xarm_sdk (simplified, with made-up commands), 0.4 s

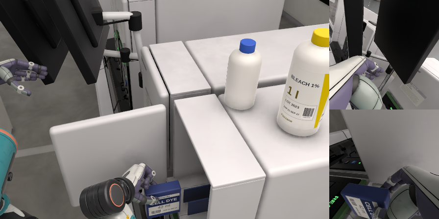R 259 -396 1447, 49 -49 -72, 72 70 1, 26, tips 15 26 122, 24 66 123, 6 66 123, -8 28 64, -17 31 56. L 299 16 1644, 36 -83 -42, -92 -40 0, 93, tips 15 10 122, 21 -103 119, 4 -105 123, -13 -106 119, -28 -102 98. Camera -200 -714 2166, 67 41 -62, 51 -86 -1
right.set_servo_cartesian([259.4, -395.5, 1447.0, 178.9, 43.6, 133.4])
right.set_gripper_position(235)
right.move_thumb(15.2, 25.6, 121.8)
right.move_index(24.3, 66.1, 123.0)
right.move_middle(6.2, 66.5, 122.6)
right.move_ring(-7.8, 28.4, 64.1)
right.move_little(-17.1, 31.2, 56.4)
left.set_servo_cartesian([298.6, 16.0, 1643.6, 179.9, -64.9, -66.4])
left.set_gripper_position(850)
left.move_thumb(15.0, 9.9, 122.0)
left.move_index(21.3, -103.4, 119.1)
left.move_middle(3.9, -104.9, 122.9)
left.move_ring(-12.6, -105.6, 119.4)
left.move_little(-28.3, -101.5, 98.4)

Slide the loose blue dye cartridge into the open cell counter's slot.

right.set_servo_cartesian([286.0, -422.8, 1442.4, 179.0, 43.7, 133.5])
right.set_gripper_position(98)
right.move_thumb(19.6, 59.6, 106.7)
right.move_index(21.4, 45.6, 116.8)
right.move_middle(5.0, 47.8, 114.5)
right.move_ring(-8.0, 28.6, 63.7)
right.move_little(-16.7, 31.3, 57.1)
left.set_servo_cartesian([299.3, 15.7, 1643.1, 179.9, -64.8, -66.3])
